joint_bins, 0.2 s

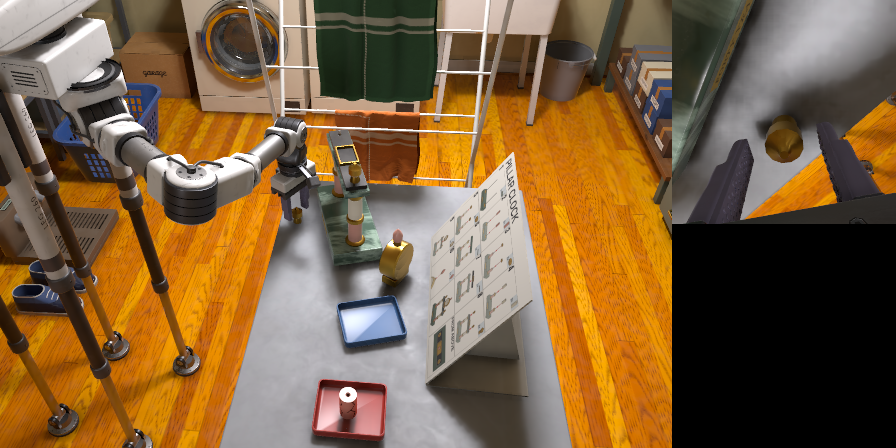R joints 37 92 -103 124 -96 78 110, 601 160 38, 0 0 -100, -38 -92 0, 50. Torso joints 656. Camera 1057 -924 1005, -23 72 -66, 96 29 -2

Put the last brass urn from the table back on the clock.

127 124 121 126 121 124 128 116 128
